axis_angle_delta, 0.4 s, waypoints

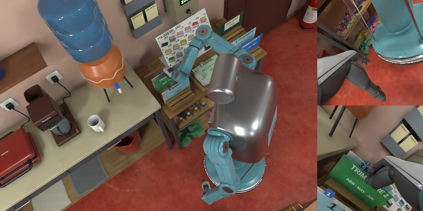R 555 -188 902, 26 -16 -95, 80 -51 31, 0, tips 17 46 121, 21 59 126, 4 59 125. L 104 322 407, -8 12 -99, -57 81 14, 96, tips 15 12 123, 21 -106 124, 4 -106 125. Base. Camera -28 645 2327, 33 -37 -87, -90 -41 -17

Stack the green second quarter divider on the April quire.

right position: 0.1 0.0 0.1; thumb: 0.2 1.5 -0.8; index: 0.0 -0.1 0.0; middle: 0.0 -0.1 0.0
left position: 0.0 0.0 0.0; thumb: 0.0 0.0 0.0
base: 0.0 0.0 0.0
